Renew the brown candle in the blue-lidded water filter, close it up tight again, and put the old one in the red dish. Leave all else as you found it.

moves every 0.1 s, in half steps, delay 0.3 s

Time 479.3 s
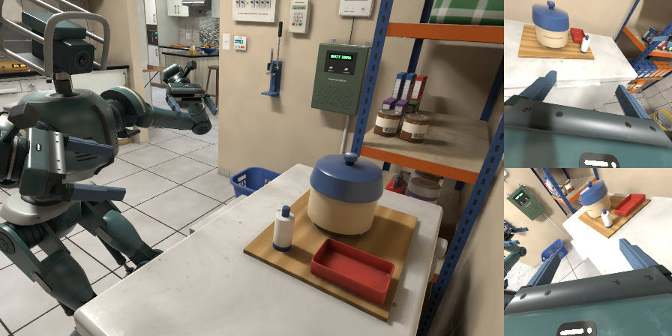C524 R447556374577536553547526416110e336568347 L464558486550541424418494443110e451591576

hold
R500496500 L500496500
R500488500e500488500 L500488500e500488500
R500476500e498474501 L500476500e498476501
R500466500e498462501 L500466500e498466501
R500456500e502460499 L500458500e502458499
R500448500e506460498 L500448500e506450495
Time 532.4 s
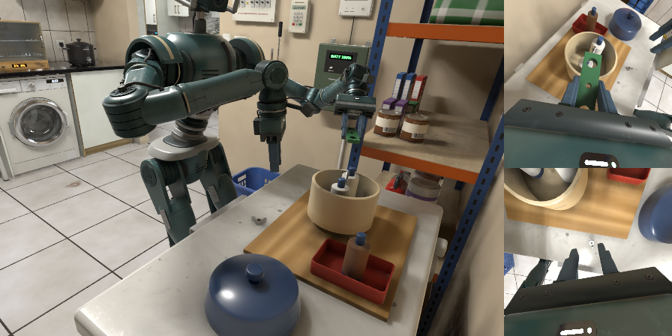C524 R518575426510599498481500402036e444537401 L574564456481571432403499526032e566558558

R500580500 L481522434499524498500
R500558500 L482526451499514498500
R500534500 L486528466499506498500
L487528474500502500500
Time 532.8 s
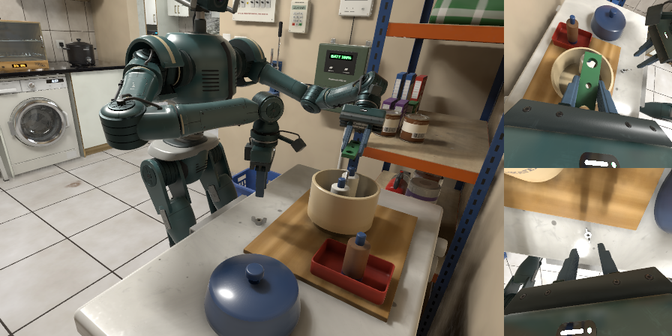C524 R512594427500600501482501402036e441544402 L569567437465571439413499549032e562552538

L490522485
R500500500 L495510494500500500500
hold
hold
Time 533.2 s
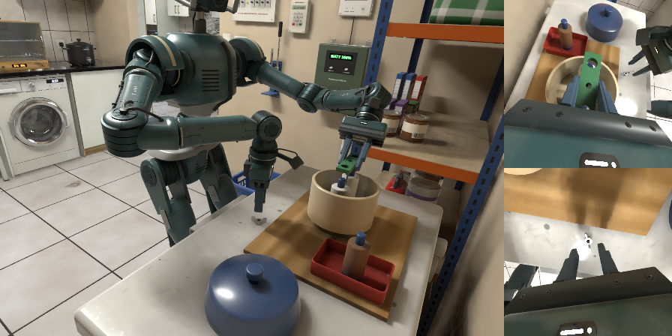C524 R512602427500600501482501402036e441547403 L565573429461570441417500555032e557550528

hold
hold
R500514500500500500494 L501512502
R502528499 L501522502
R503534500 L502528499
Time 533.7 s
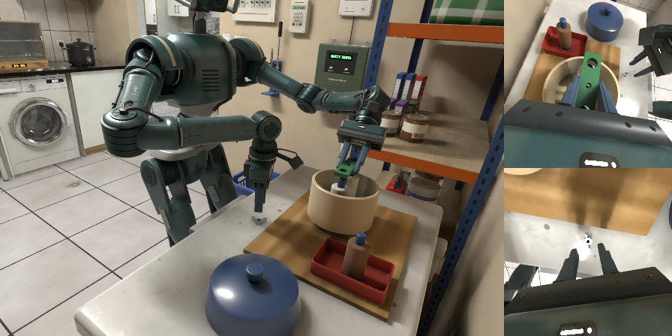C524 R512603427500600500482501402036e441547403 L565575428461570441417500555032e557550528

R500534500 L500530500
R500530500 L501528502
R500526500 L501522502
R500524500 L500514500
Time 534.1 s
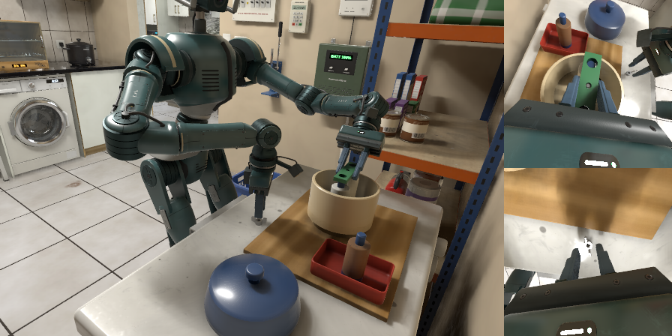C524 R513608427500600501482501402030e441549403 L565579428460570441417500555032e556551528

R500520500
R500512500
hold
hold
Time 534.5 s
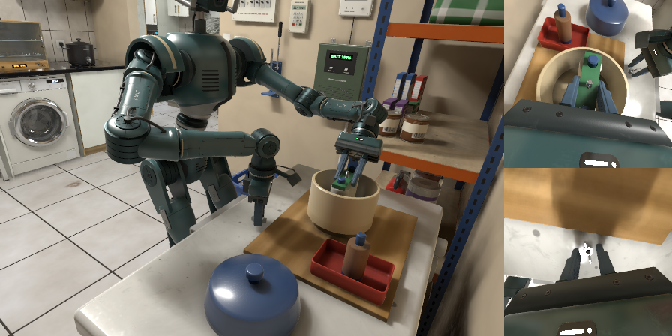C524 R512614427500600501482501402030e441551404 L565583428461570441417500555032e555553528

R500500500500500500470
hold
hold
hold
